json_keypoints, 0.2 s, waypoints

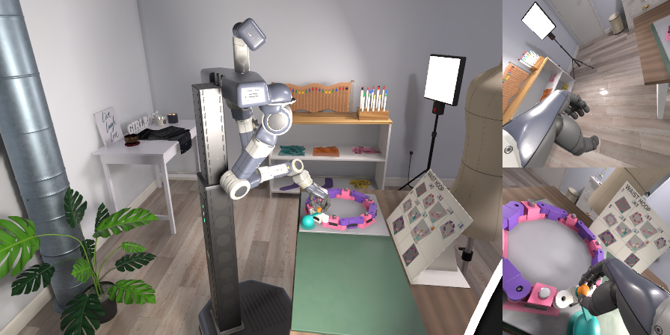R 325 -110 82, 1 -1 -100, 87 -50 1, 11, tips 14 33 124, 25 59 125, 6 60 125, -10 43 56, -22 42 51. L 303 471 212, 0 0 -100, -100 -8 0, 49, tips 15 -15 124, 21 -79 125, 4 -79 125, -12 -79 122, -28 -81 109. Base. Camera -400 -1278 849, 31 87 -38, 94 -35 -4
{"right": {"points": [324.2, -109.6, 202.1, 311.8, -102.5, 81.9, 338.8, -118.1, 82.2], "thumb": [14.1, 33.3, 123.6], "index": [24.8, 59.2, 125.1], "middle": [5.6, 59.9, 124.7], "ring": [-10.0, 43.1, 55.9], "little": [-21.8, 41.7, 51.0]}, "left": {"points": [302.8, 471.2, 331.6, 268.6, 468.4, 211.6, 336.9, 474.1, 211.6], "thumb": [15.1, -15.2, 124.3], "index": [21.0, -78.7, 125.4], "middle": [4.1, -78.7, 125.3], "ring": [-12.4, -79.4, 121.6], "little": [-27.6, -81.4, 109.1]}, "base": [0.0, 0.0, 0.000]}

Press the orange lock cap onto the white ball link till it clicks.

{"right": {"points": [323.7, -109.5, 195.9, 316.1, -105.2, 75.8, 333.4, -115.2, 76.0], "thumb": [18.0, 57.3, 114.1], "index": [21.4, 45.1, 119.6], "middle": [5.5, 49.7, 120.2], "ring": [-10.2, 43.4, 55.7], "little": [-21.4, 41.7, 51.0]}, "left": {"points": [302.8, 471.2, 331.6, 268.5, 468.5, 211.6, 337.1, 474.2, 211.6], "thumb": [15.3, -14.7, 124.1], "index": [21.0, -79.0, 125.5], "middle": [4.1, -78.2, 125.4], "ring": [-12.5, -79.2, 121.6], "little": [-27.5, -81.3, 109.1]}}
